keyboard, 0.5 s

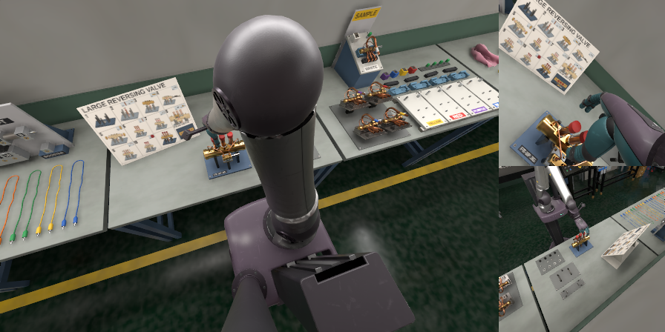R -143 597 443, 0 100 3, -45 -3 89, 78, tips 15 1 124, 24 95 126, 6 94 126, -10 40 66, -21 40 59. Base. Camera 822, 0 89 46, 100 0 0

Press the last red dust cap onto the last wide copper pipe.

> d29 r32 s26 z18 thumb 0 -4 -1 index 0 3 -1
